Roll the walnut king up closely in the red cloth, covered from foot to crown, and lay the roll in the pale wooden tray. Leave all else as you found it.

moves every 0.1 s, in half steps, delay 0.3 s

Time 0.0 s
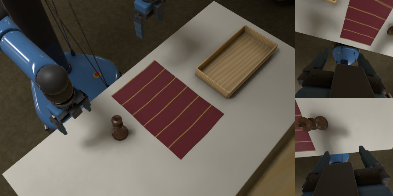C560 R445703345500600500436500423094e389647402 L505679420500600500437500423094e457645479

hold
B501501498
B505503493
B510506486
B515509478
B519511472
B523513467
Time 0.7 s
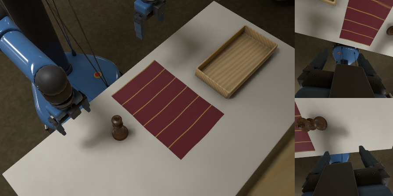C560 R444702344500600500435500424094e389647401 L506678418501600499435500424094e458645478

B526515462
B529517457
B531518454
L500500500 B532519452
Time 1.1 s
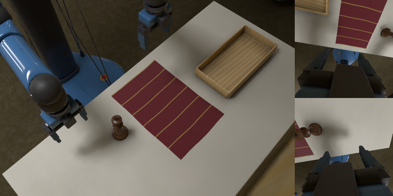C560 R442702337500600500428500430094e391647399 L510679405500600499429500430094e467645470

B533519451
B533519451
B533518452
B531518453
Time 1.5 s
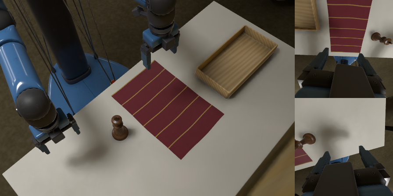C560 R436703326500600500419500441094e395647396 L513679384500600500419500441094e479645455

B529517457
B526515461
B523513465
R498498502 B519512471
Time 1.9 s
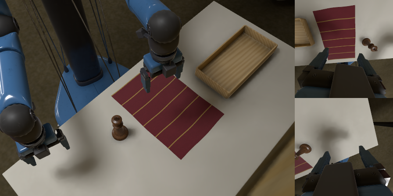C560 R428703316500600500411500454094e398647391 L513679362500600500411500454094e491645437

B515510477
B511507484
B506503491
hold
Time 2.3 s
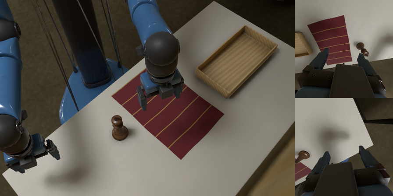C560 R422703310500600500407500463094e400647387 L512679347500600500407500463094e497645423

hold
hold
hold
hold
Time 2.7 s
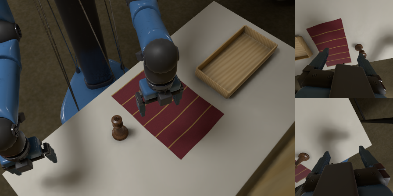C560 R421703309500600500406500465094e400647386 L511679344500600500406500465094e499645419

hold
R510504522498484500460 L494510502494506500466
R518510548498466500500 L486520508486512500500
R526514574496452502500 L478528514480516500500
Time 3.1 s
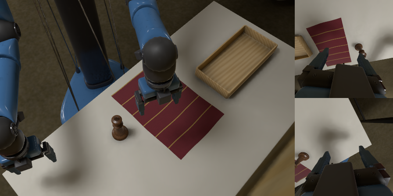C560 R421703309500600500406500465094e400647387 L511679344500600499406500465094e498645419

R534516588494442502500 L474534518474520502500
R538518594494436500500 L472538518470524502500
R538518592496436500500 L470542516470526502500
R538520590496436502500 L470544516470526500500
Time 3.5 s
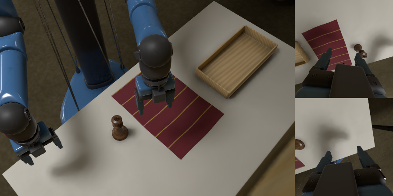C560 R426705321499600497420498440075e400651396 L507684346499599488403496475068e497648426

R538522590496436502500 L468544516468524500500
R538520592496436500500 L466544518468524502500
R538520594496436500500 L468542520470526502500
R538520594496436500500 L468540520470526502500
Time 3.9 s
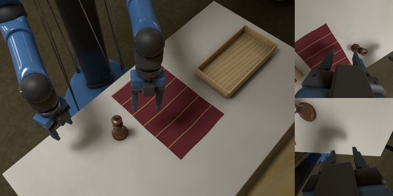C560 R434709342500600493459494409054e396655413 L501694350494594466400492496060e494654445

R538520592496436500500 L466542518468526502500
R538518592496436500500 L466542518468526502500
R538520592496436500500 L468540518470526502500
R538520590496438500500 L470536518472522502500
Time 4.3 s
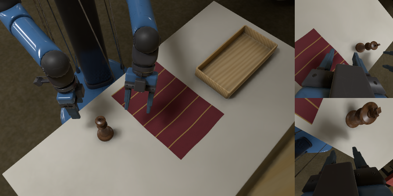C560 R443714362504599490508490401054e388655426 L493703354484583447402492518060e492655462

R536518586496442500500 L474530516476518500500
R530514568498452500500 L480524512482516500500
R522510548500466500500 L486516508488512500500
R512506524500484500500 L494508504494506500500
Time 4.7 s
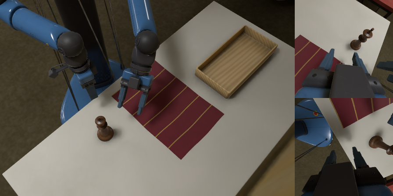C560 R451718383508599489553487417054e380654431 L486712358472570434407497536060e490655473

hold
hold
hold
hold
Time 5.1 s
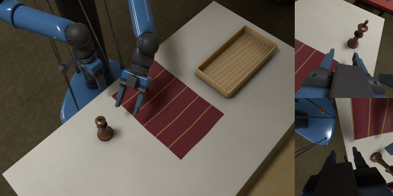C560 R455720392509599490570486430054e377654430 L484715359467565431410500543060e489654475

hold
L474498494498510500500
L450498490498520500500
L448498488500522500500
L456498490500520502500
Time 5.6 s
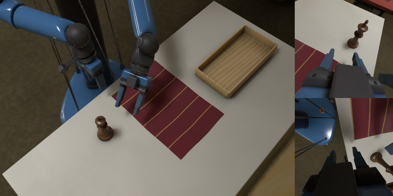C560 R455720391510599490570486430054e377654430 L484715359467565431410500543060e489654475

L474498494500512502500
L492500500500504500500
hold
hold
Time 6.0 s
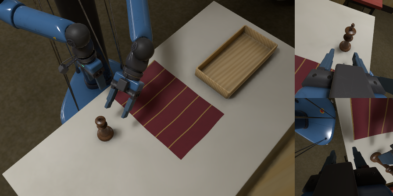C560 R455720391510599490570486430054e377654430 L473714357457564436417500556060e491655471

hold
L490506488
L482514474
L478516466
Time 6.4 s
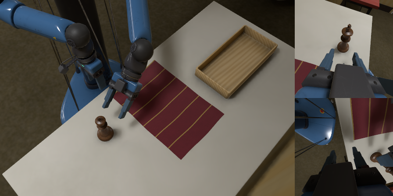C560 R455720391510599490570486430054e377654430 L472714357456564437418500557060e491655470

L476518466
L476518464
L476518464
L478516470
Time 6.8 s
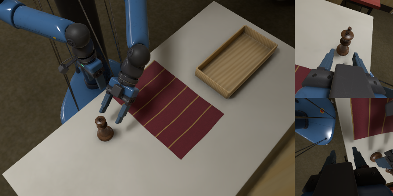C560 R455720391510599490570486430054e377654430 L469717352456564437418500557060e492655465

L484512478
L492506488
hold
hold
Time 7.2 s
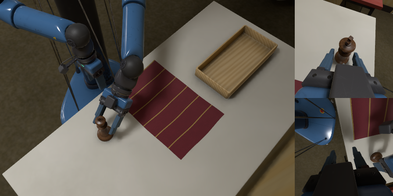C560 R455720391510599490570486430054e377654430 L464721345456564437418500557060e492655456

hold
hold
L500500500502500498460
L500500500502500498460
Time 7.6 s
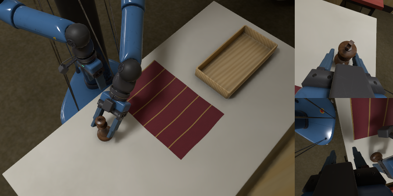C560 R455720391510599490570486430054e377654430 L462722343456564437418500557060e492655454

L500498500500500500460
hold
L500500500500500500460
L500500500500500500463
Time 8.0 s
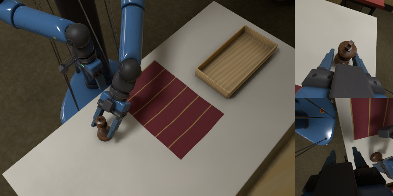C560 R455720391510599490570486430054e377654430 L463722343456565437418500557060e492655454

hold
hold
L500486500
L500460500
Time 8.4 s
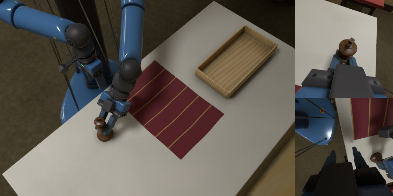C560 R455720391510599490570486430054e377654430 L463722343456564437418500557026e492655454

L510448504508490510500
L528456512522472524500
L540476518532458532500
L544496520536454536500
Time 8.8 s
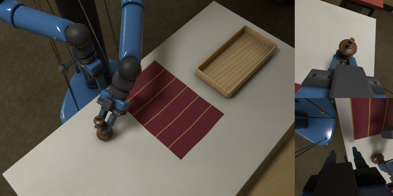C560 R455720391510599490570486430054e377654430 L463718343456565437418500557025e492655456

L546508520538452538500
L546510520538452540500
L546510520536452538500
L544510522538452538500
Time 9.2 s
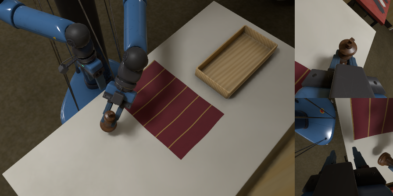C560 R455720391510599490570486430054e377654430 L470712346458568440409471530025e492655460

L544508522538452538500
L544508520538452538500
L544508520538452538500
L544508520538454538500
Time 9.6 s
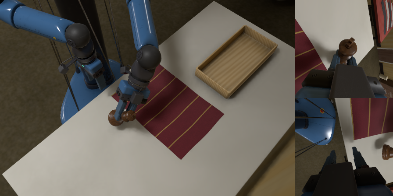C560 R455720391510599490570486430054e377654430 L481714351458573446420442484025e492655460

L544508520536454538500
L544508520538452538500
L542508522538452538500
L542506520538454536500
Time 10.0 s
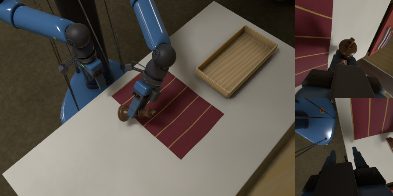C560 R455720391510599490570486430054e377654430 L491716356455575452453434441025e493655458

L542506520538454538500
L544506520538452538500
L544508520538452538500
L542506518538454538500
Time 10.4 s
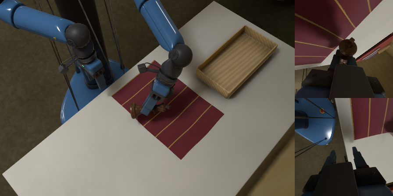C560 R455720391510599490570486430054e377654430 L500718360450574456498448414025e495655455

L538506518534458534500
L530504514526466526500
L518502508518478516500
L508500502
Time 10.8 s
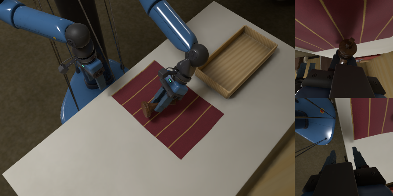C560 R455720391510599490570486430054e377654430 L510720365443571458542481411025e499655451

hold
L500500500500500500500
hold
L500506500
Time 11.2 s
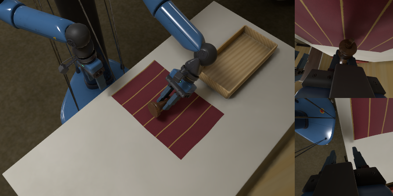C560 R455720391510599490570486430054e377654430 L515720366441569458558500419025e501654450

L500522502
L500532502
L500532500
L500524500
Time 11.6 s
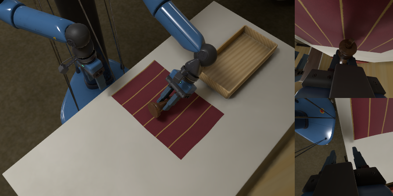C560 R455720391510599490570486430054e377654430 L515722366441569458558500419025e501654449

L500510500
hold
hold
hold
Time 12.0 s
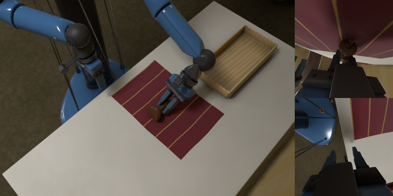C560 R455720391510599490570486430054e377654430 L515728367441569458558500419025e503654447

hold
hold
L498498502
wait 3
L500500498500500500529
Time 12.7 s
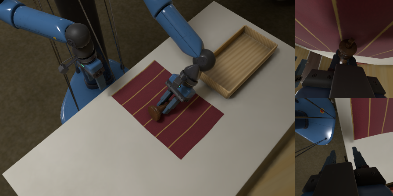C560 R455720391510599490570486430054e377654430 L515728367441569458558500419025e503654447

hold
hold
hold
hold
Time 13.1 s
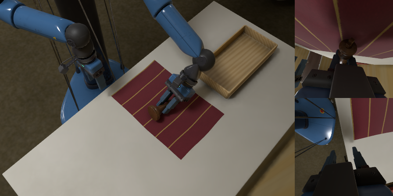C560 R455720391510599490570486430054e377654430 L515728367441569458558500419025e503654447

hold
R504500500 L502486502
R508502498 L504462504
R512502496502500502500 L506444508500504496500
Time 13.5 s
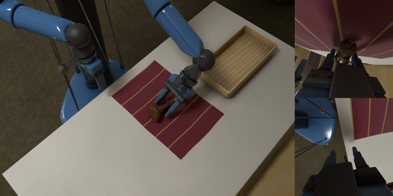C560 R455720391510599490570486430054e377654430 L515728367441569458558500419054e503654447

R516504496 L506434516500512490500
R518504496504500502500 L502450528498530476500
R522504494504500504500 L496484544496556456500
R526506492504500504500 L492506554496572444500
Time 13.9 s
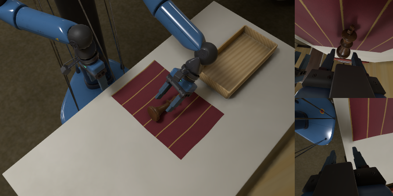C560 R457721391509599491570487430054e379654429 L516719368442571459556499417054e501654450

R530508490504500504500 L494512554496576440500
R532508490504500504500 L496510552496578440500
R536508490504500504500 L498508552496578440500
R536508490506500504500 L498508552496578444500
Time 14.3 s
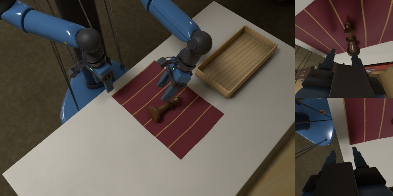C560 R463722389506600494570491429054e385655426 L515715378457588479513483402054e496655455

R532508492506500504500 L498508550496580448500
R528508492504500504500 L496508550496586458500
R524510494502500504500 L490510550498592472500
R518514496502500502500 L486514550502594484500
